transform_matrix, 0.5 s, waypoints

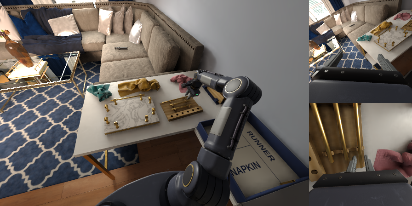R 585 -479 28, 26 5 -97, 97 -1 26, 24. L 377 442 371, 81 -40 -42, -56 -73 -38, 110. Base. Head -19 47. Camera 47 -27 669, 64 -22 -74, -33 -94 0
right matrix: -0.008 0.967 0.256 0.585 0.999 -0.005 0.053 -0.479 0.052 0.256 -0.965 0.028; gripper: 0.024
left matrix: 0.152 -0.563 0.812 0.377 -0.548 -0.732 -0.405 0.442 0.822 -0.384 -0.420 0.371; gripper: 0.110
base: 0.000 0.000 0.000
head: -0.335 0.828

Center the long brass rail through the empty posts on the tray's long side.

right matrix: -0.009 0.965 0.263 0.585 0.999 -0.004 0.050 -0.479 0.050 0.263 -0.963 0.026; gripper: 0.000
left matrix: 0.151 -0.563 0.813 0.377 -0.548 -0.732 -0.405 0.442 0.823 -0.384 -0.419 0.370
